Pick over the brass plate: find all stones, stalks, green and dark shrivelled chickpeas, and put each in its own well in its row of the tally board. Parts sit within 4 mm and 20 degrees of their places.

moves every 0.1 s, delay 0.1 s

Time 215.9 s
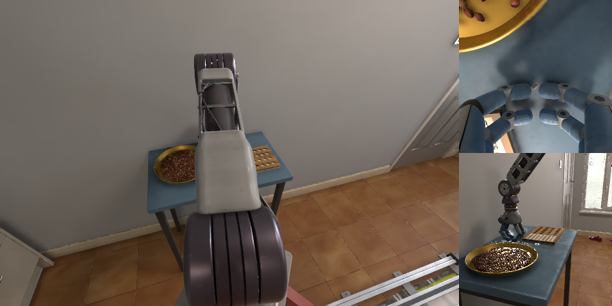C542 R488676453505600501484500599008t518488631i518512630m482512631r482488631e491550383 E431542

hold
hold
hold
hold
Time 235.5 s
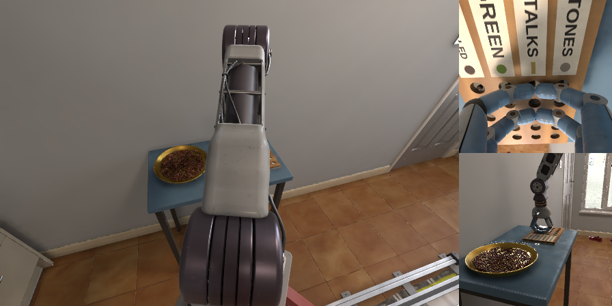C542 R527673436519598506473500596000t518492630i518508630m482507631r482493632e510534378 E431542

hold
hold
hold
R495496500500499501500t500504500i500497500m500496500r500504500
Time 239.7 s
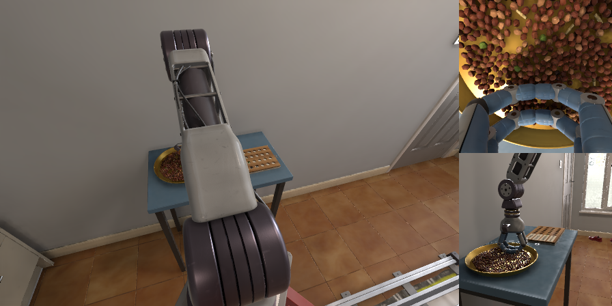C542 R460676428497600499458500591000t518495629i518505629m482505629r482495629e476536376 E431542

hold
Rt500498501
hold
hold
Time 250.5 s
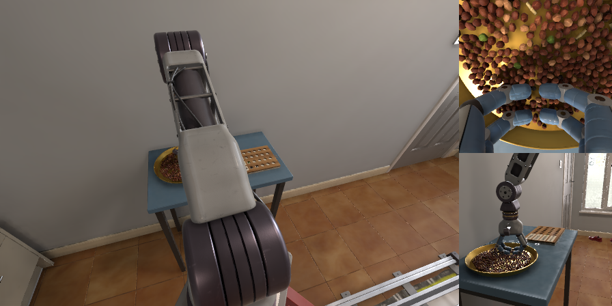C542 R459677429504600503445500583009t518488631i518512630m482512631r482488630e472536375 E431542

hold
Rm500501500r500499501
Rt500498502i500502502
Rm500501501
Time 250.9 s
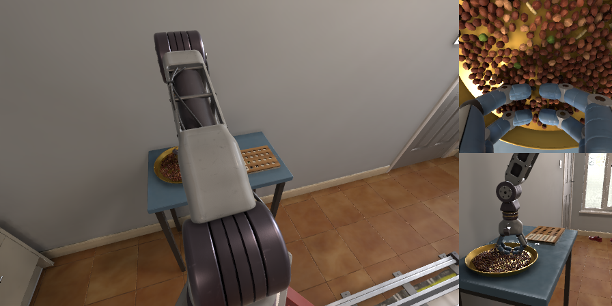C542 R459677429504600503445500583009t518488630i518512630m482512630r482488630e472536375 E431542

hold
hold
Rm500501501
hold
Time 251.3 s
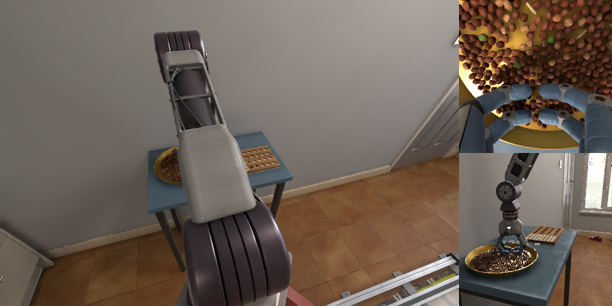C542 R459677429504600503445500583009t518488631i518512631m482512630r482488631e472536375 E431542

hold
hold
hold
Ri500501502
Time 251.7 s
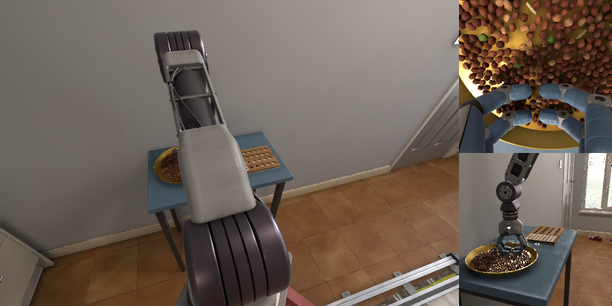C542 R459677429504600503445500583009t518488631i518512631m482512631r482488631e472536375 E431542

Rr500500499
hold
R501503500
R502501500
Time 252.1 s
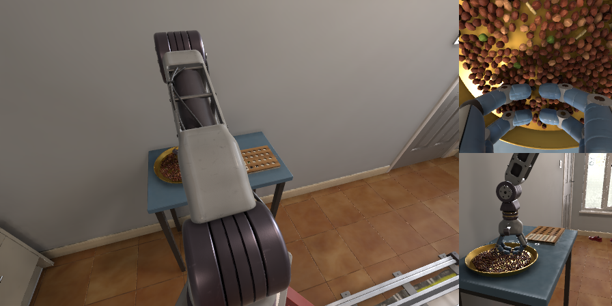C542 R459677429504600503445500583009t518488631i518512631m482512631r482488630e472536375 E431542

R503499500r500500501
R504499500i500502501
R504499501
R504499502t500501500i500501500
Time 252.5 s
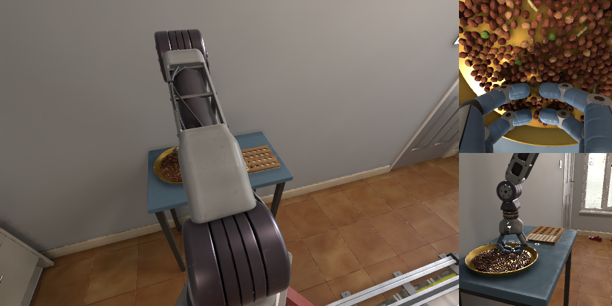C542 R460676429504600503445500583010t518486632i518512632m482513631r482488630e473536375 E431542

R502498501t500501499m500500499
R499498499
R496499497t500501499i500500499
R494500496t500501499i500499499
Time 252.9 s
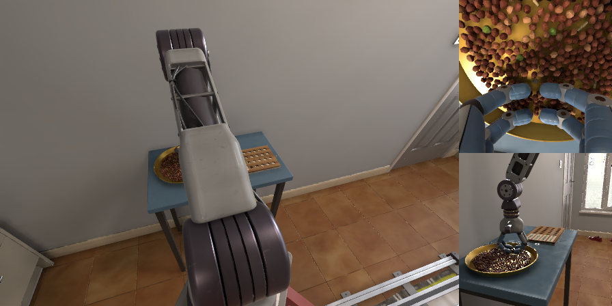C542 R461675429504600503445500583011t518487632i518513632m482513631r482488631e473535375 E431542

R495500497
hold
hold
hold
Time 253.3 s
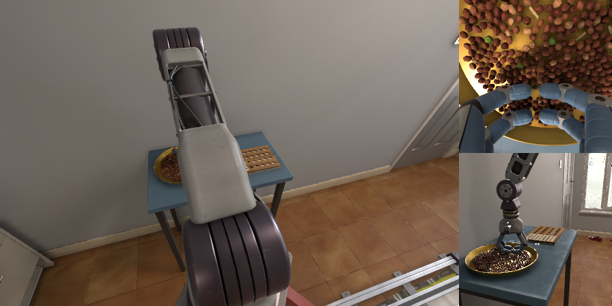C542 R459675428504600503445500583009t518488631i518513631m482513630r482488631e472535374 E431542

hold
hold
hold
hold
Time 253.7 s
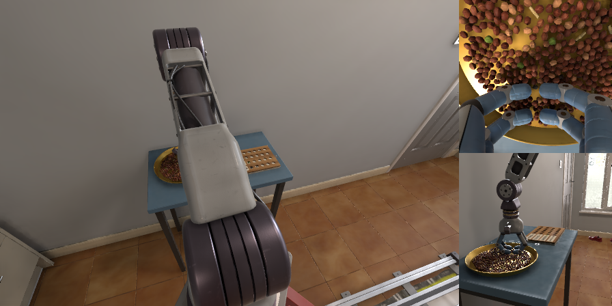C542 R459675428504600503445500583009t518488631i518513631m482513630r482488631e472535374 E431542

hold
hold
hold
R500500499500506500500t500502500i500498500m500499501r500502500
R501500498500513500500t500505500i500495500m500496501r500505500
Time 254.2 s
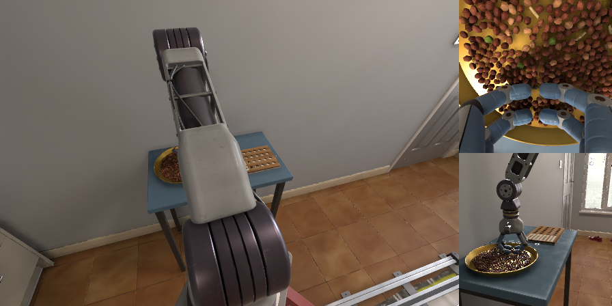C542 R459675428504600503445500583009t518488631i518513631m482513630r482488631e472535374 E431542

R502500497501523500500i500495500r500505500
R502499495501532500500t500504500i500495500m500495500r500505500
R501499494500535500500t500504500i500495500m500494500r500505500
R500499495500535500500t500504500i500495500m500494500r500505500
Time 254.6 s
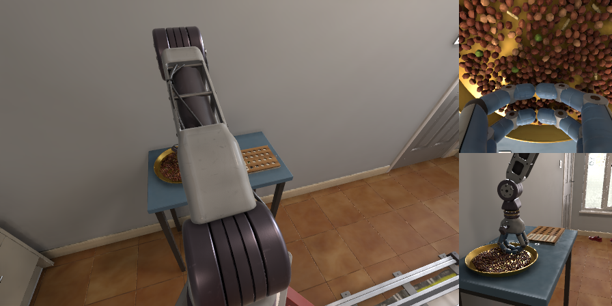C542 R460675426505600502475499597000t518493631i518508631m482509631r482493631e472534374 E431542

R500499495500536501500t500504499i500494499m500494499r500506499
R499498495500536501500t500505499i500493499m500493499r500506499
R499499495500536500500t500501499i500497498m500497498r500503498
R497499495500536500500t500506496i500491494m500490494r500510494
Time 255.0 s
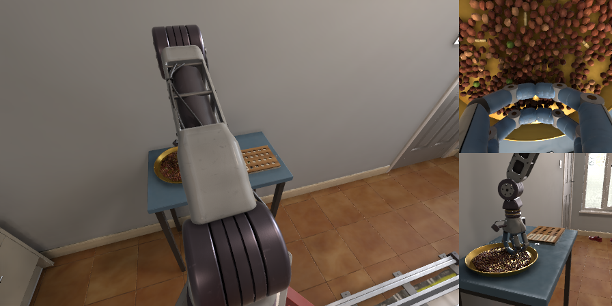C542 R460675424505600499529499596000t518494632i518506633m482506633r482494633e472533374 E431542

R497499495500536500500t500512491i500482486m500482486r500518486
R497498496500535501500t500517487i500475480m500475479r500525479
R496498497500535501500t500517486i500474479m500474478r500526478
R495499497500536500500
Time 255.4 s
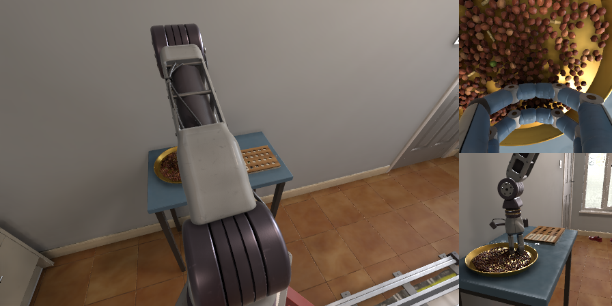C542 R459674422504600497574500567000t518495631i518506632m482506632r482495632e472533373 E431542

R495499498500536500500t500509493i500486490m500487491r500512491
R495499498500536500500t500506495i500489492m500490493r500509493
R495499499500536500500t500504496i500492494m500493495r500506495
R494499500500535501500t500503497i500494495m500495496r500505496
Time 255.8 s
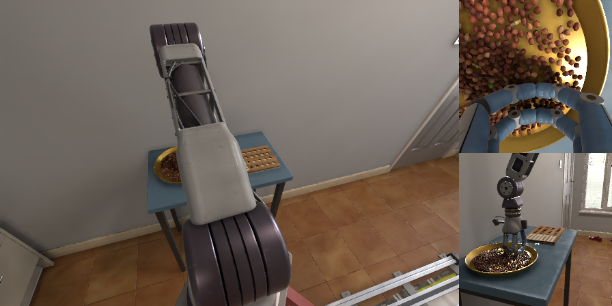C542 R457674421501600495598499518000t518495631i518506632m482505631r482495631e471532373 E431542

R495498501500535501500t500501498i500497497m500498497r500502498
R496498502500536500500i500498498m500498498r500501498
R495499503500536500500t500501499m500498498
R495499503500535500500
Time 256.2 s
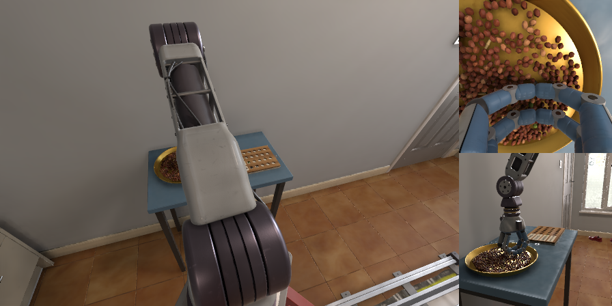C542 R454673421498600496594500465000t518494630i518506631m482506630r482494630e471532373 E431542

R496500504500535500500t500501499
R497500504501535500500m500498499
R499500504501530500500
R499499504500523501500
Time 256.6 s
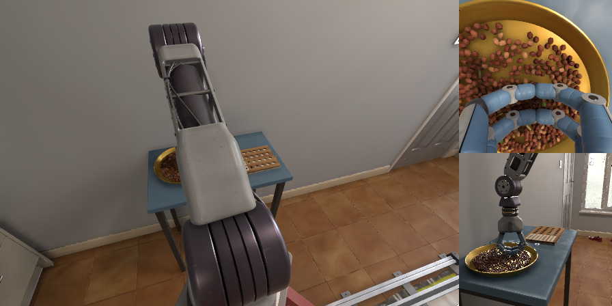C542 R453673423497600497562500422000t518494630i518506630m482506630r482493630e471532373 E431542

R499500503500515501500
R500500501500508500500
R500500500500503500500
Ri500498498
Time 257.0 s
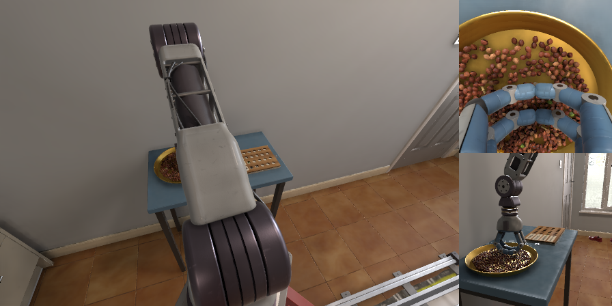C542 R452673424495600498541500409000t518493630i518506630m482506630r482493630e471532373 E431542

R500500500500500500500t500501499
Rm500499499
Ri500498499
R501501500
R502503500499500500500m500498499
R501504500
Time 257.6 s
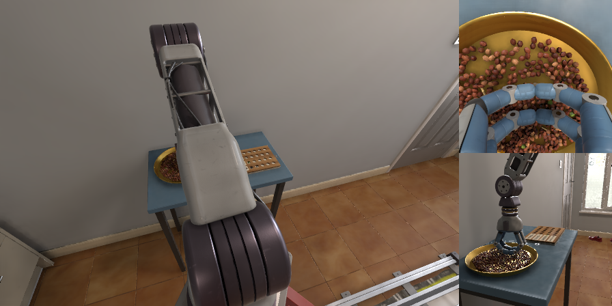C542 R452673424495600499540501408000t518493630i518507630m482507630r482493630e471532373 E431542

R500505500
R500506500
R500506500
R498504499
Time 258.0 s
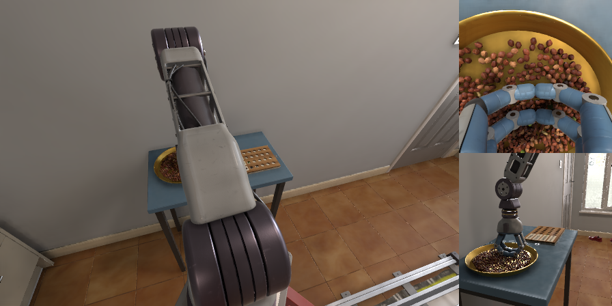C542 R453675424495600498540500408000t518493630i518507630m482507630r482493630e471534374 E431542

R497502499t500505498i500492497m500492497r500508497
R496500499t500511493i500483489m500483489r500517489
R496499499t500516489i500476482m500476482r500524482
R497499499t500516488i500476481m500476481r500524481
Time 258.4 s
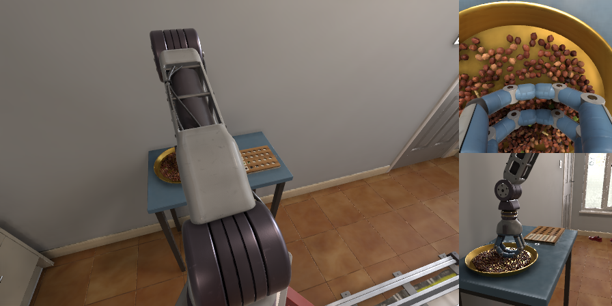C542 R451676423495600498540500408000t518494630i518506630m482505630r482495629e471535374 E431542

R498500499t500516488r500524482
R500500500m500476482
R502500501t500516489i500476482r500525482
R503499501
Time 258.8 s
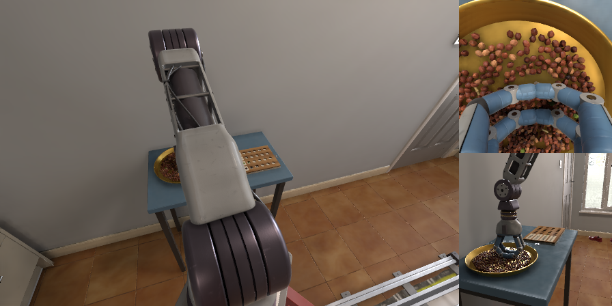C542 R451676423495600498540500408000t518496629i518505630m482505630r482495630e470535374 E431542

R503499501m500475481
R502500501t500511492i500482487m500481487r500518487
Rt500500498i500495496m500495496r500504496
Rt500493501i500506500m500505500r500493500
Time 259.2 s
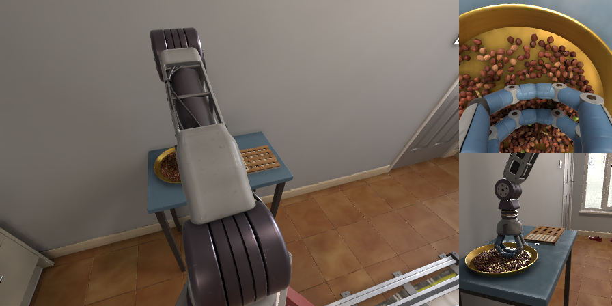C542 R452676424495600498540500408000t518496630i518505630m482505631r482496630e471535374 E431542

Rt500493501i500507500m500507500r500492500
hold
hold
Rt500499500
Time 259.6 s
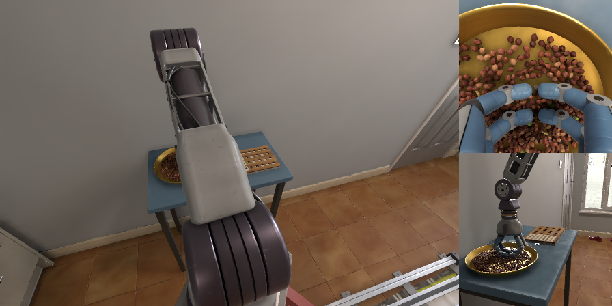C542 R452676424495600498540500408007t518489631i518512630m482512631r482488630e471535374 E431542

hold
hold
hold
hold
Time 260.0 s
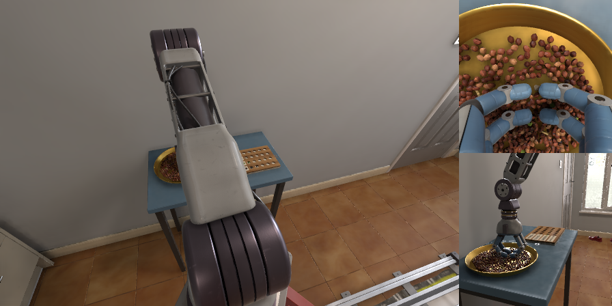C542 R452676424495600498540500408008t518488631i518512631m482512631r482488630e471535374 E431542

hold
hold
hold
hold
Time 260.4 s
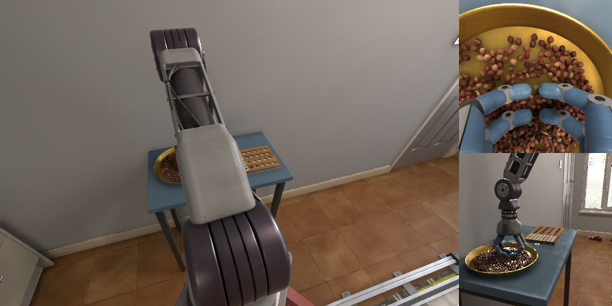C542 R452676424495600498540500408008t518488631i518512631m482512631r482488630e471535374 E431542

hold
hold
hold
hold
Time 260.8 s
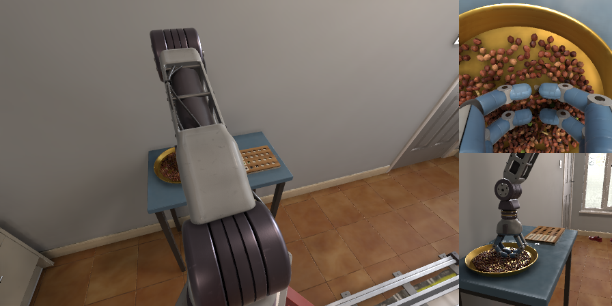C542 R452676424495600498540500408008t518488631i518512631m482512631r482488630e471535374 E431542

hold
hold
hold
hold
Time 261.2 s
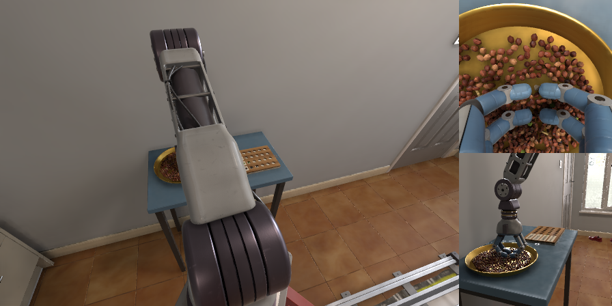C542 R452676424495600498540500408008t518488631i518512631m482512631r482488630e471535374 E431542

hold
hold
hold
hold
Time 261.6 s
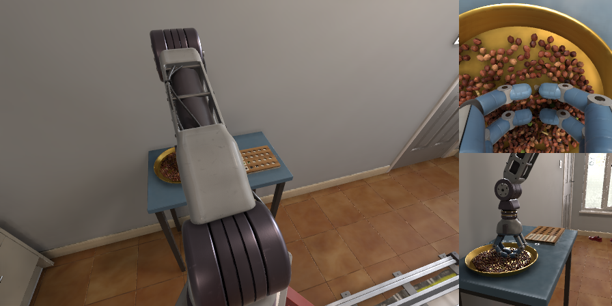C542 R452676424495600498540500408008t518488631i518512631m482512631r482488630e471535374 E431542

hold
hold
hold
hold
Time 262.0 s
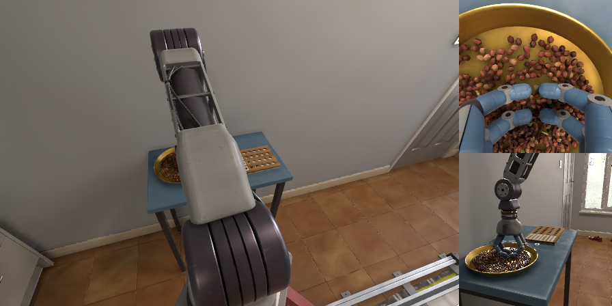C542 R452676424495600498540500408008t518488631i518512631m482512631r482488630e471535374 E431542

hold
hold
hold
hold
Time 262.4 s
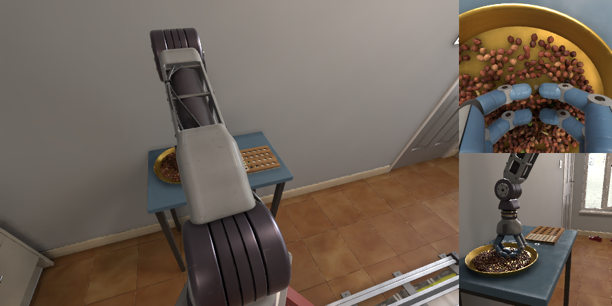C542 R452676424495600498540500408008t518488631i518512631m482512631r482488630e471535374 E431542

hold
hold
hold
hold
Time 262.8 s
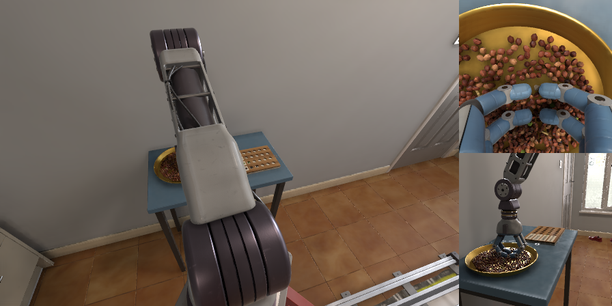C542 R452676424495600498540500408008t518488631i518512631m482512631r482488630e471535374 E431542

hold
hold
hold
R500501499
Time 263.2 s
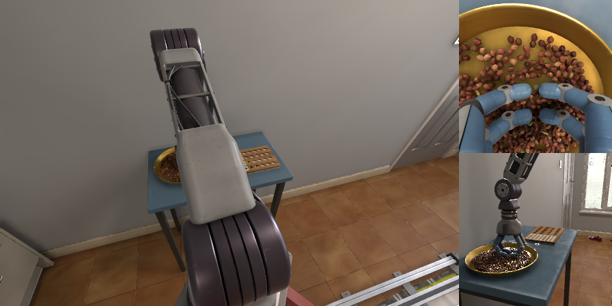C542 R452676424495600498540500408008t518488631i518512631m482512631r482488630e471535374 E431542

R501502497500501499500
R501503498
R500504499500500500500
R500504500
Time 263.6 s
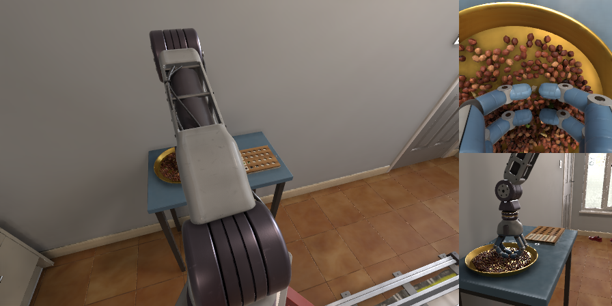C542 R452676423496600498539499408008t518488631i518512631m482512631r482488630e470535374 E431542

R500503500
R500503500
Rr500500501
Rt500499501
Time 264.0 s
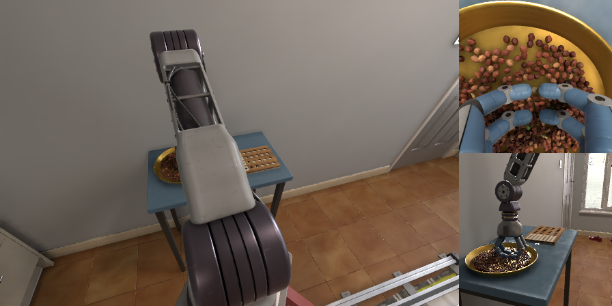C542 R452677423496600498540500408008t518489630i518512630m482512630r482488630e470536374 E431542

hold
hold
Rt500498501
Ri500501501r500499501
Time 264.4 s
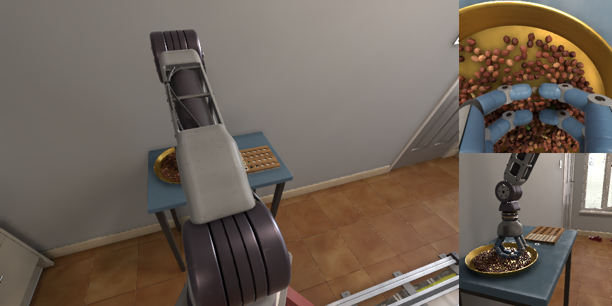C542 R452677423496600498540500408008t518488630i518512630m482512630r482488630e470536374 E431542

Rm500500501
Rt500499502
hold
Ri500501502m500501501
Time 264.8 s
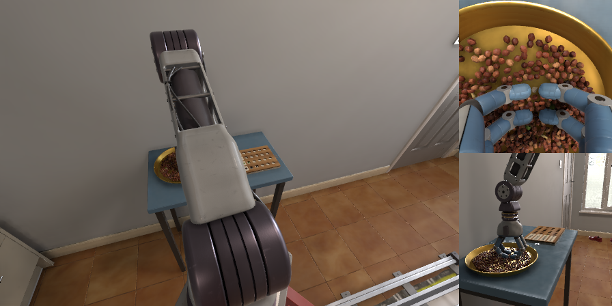C542 R452677423496600498540500408008t518488630i518512630m482512630r482488630e470536374 E431542

hold
Rr500499501
hold
hold
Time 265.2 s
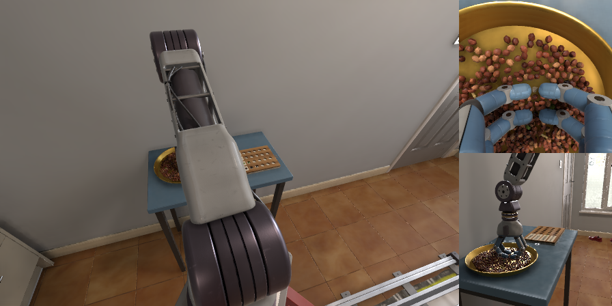C542 R452677423496600498540500408008t518488631i518512631m482512631r482488631e470536374 E431542

Rr500499501
Ri500501501
hold
hold
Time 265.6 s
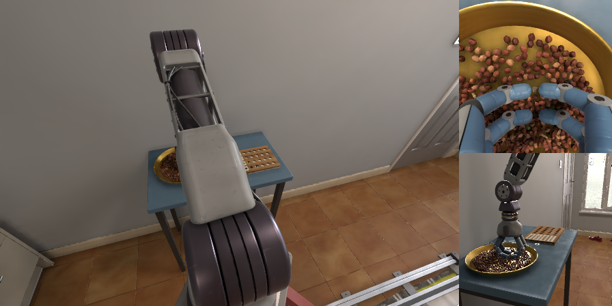C542 R452677423496600498540500408008t518488631i518512631m482512631r482488631e470536374 E431542

hold
hold
Rt500498501m500502500r500498500
hold
